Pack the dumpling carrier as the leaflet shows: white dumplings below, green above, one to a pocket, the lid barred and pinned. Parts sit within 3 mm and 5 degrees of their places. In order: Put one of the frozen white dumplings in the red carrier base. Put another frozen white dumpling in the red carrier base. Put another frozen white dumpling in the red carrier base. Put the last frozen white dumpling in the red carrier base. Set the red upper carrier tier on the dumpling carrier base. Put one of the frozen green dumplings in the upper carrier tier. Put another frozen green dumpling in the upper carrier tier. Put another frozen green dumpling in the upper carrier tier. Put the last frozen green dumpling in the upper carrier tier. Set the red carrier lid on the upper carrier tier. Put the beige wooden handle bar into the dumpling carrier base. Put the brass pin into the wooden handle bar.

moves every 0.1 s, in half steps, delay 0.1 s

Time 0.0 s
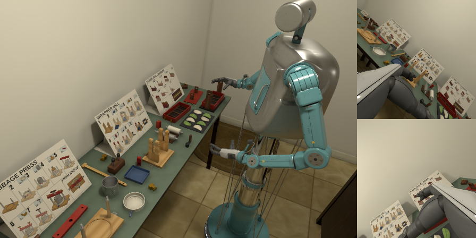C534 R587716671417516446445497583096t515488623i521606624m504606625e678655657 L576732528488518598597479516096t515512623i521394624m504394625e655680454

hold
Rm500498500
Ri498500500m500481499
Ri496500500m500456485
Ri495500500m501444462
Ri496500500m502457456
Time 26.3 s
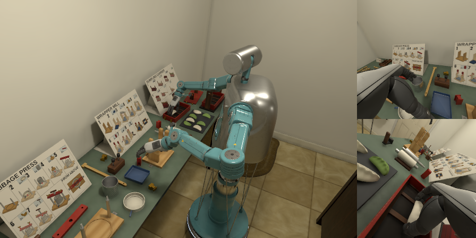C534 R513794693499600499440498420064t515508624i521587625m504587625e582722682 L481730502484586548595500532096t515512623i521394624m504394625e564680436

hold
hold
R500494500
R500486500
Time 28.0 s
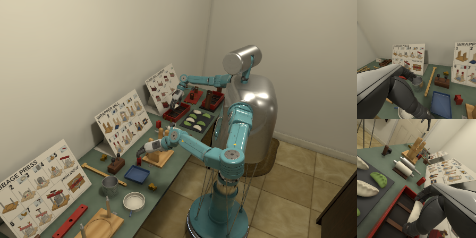C534 R520776691499600499440499420064t515508624i521587625m504586626e601715692 L481730502484586548595500532096t515512623i521394624m504394625e564680436

R591470474
R597482472498496499500
R594492473498492499500e565404526
R574502477498488499500e536418518
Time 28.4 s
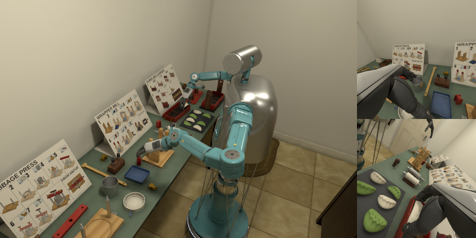C534 R537771686499600499441499420064t515508624i521587625m504586626e617704697 L481730503484586548595500531096t515512623i521394624m504394625e564680436

R553508484498486499500e513442511
R544510488498484499500
R542510487501484498500e506466505
R554518482501480498500e524500496
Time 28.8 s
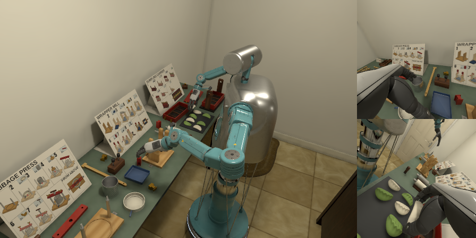C534 R550772682499600499449498414064t515508624i521587625m504586626e621689700 L481730502484586548595500532096t515512623i521394624m504394625e564680436

R572528476501474498500e547530486
R584540475501474498500e557540479
R584548475501482498500e555530479
R569552479500492500500e543522481
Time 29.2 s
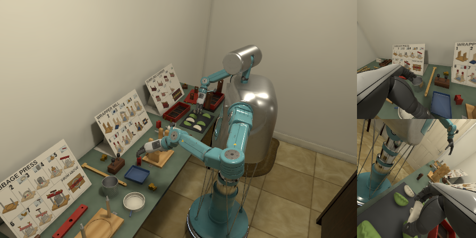C534 R564777677500600500464499407064t515508624i521587625m504586626e629693698 L481730502484586548595500532096t515512623i521394624m504394625e564680436

R546550485
R524544492500498500500
R508538497
R501532498
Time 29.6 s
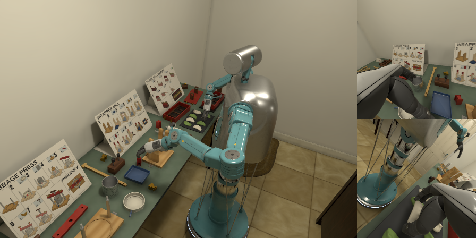C534 R574788674500600500468499405064t515508624i521587625m504586626e635697695 L481730502484586548595500532096t515512623i521394624m504394625e564680436

R498524499
R500514500t501502500m500499500
R500506500t499500500i500499500m500499500
Rt500499500i500501500m500501500
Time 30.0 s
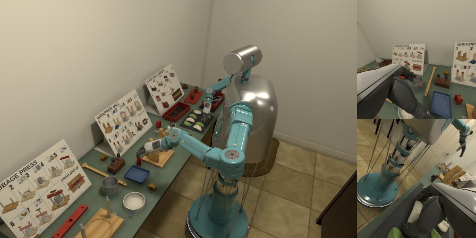C534 R575793673500600499468499405064t515508624i521587625m504586625e634701694 L481730502484586548595500532096t515512623i521394624m504394625e564680436

Rt500498500i500502500m500502500
Rt500498500i500503500m500503500
Rt500497500i500504500m500504500
Rt500495500m500506500
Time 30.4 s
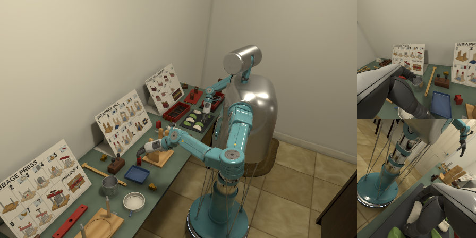C534 R574793673500600499468499405068t515506624i521590625m504588625e634701694 L481730502484586548595500532096t515512623i521394624m504394625e564680436

Rm500506500
Rm500505500
hold
Rm500502500
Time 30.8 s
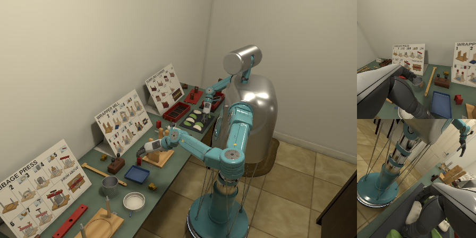C534 R574793673500600499468499405076t515502624i521592625m504594625e634701694 L481730502484586548595500532096t515512623i521394624m504394625e564680436

hold
hold
R500502500t500503500i500497500m500496500
R500504500m500495500
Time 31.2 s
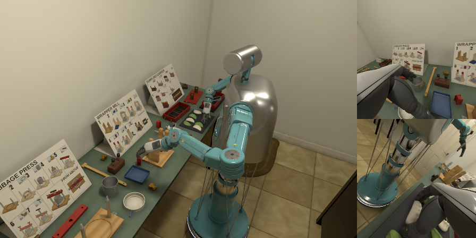C534 R574793673500600499468499405077t515501624i521592625m504595625e634701694 L481730502484586548595500532096t515512623i521394624m504394625e564680436

R502504501t500503500
R502506501m500499500
Rt500505500i500497500m500499500
hold
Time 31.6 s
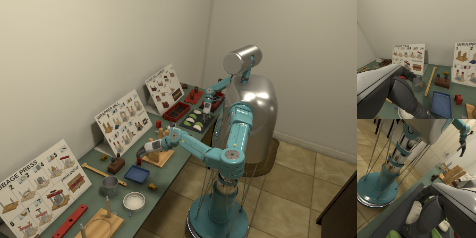C534 R574793673499600499468499405073t515503624i521589625m504592625e634702694 L481730502484586548595500532096t515512623i521394624m504394625e564680436

hold
Rt500505500i500497500m500498500
hold
hold
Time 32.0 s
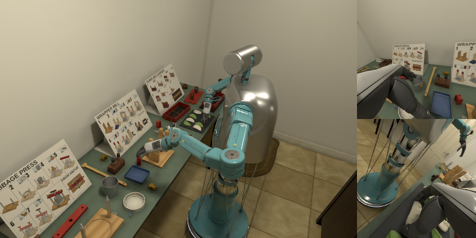C534 R574793673500600500468500405069t515505624i521587625m504592625e634702694 L481730502484586548595500532096t515512623i521394624m504394625e564680436

Rt500505500i500497500m500497500
hold
hold
Rt500505500i500497500m500498500
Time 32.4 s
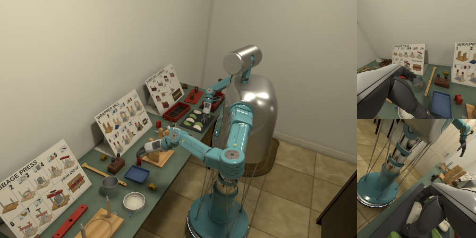C534 R574793673500600500468500405066t515506624i521586625m504590625e634702694 L481730502484586548595500532096t515512623i521394624m504394625e564680436

hold
R502504501
R502500501t500505500i500496500m500498500
hold
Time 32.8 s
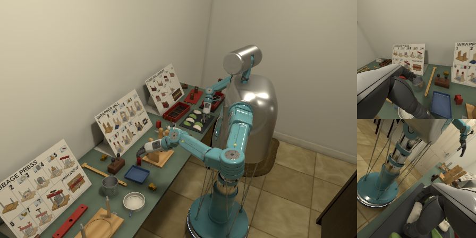C534 R574793673500600500468500405064t515508624i521585625m504588625e634701694 L481730502484586548595500532096t515512623i521394624m504394625e564680436

R500500500t501504500m500498500
R500498500500502500500t500504500m500497500
R500494500500506500500
R502494501500512500500t500505500
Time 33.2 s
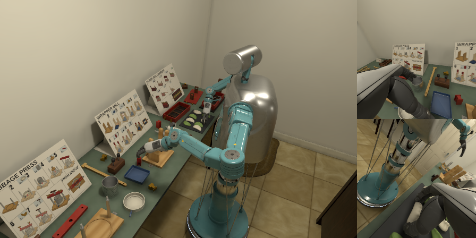C534 R575793673500600500467500406061t515509624i521583625m504587625e634701694 L481730502484586548595500532096t515512623i521394624m504394625e564680436

R504498502500520500500i500498500
R505500503500528500500e522488496
R505500503500536500500
R505500503500540500500e538500483
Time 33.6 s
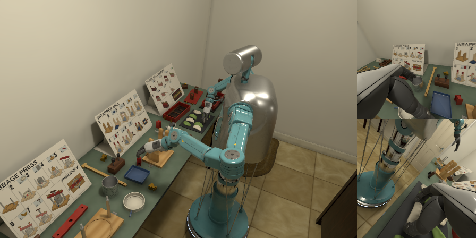C534 R575792674500600500452500412060t515510624i521583625m504587625e639699693 L481730502484586548595500532096t515512623i521394624m504394625e564680436

R506500501500540500500e550512471
R506500501500538500500e555526461
R506500501500538500500e557532453
R504500502502540501500e552532450
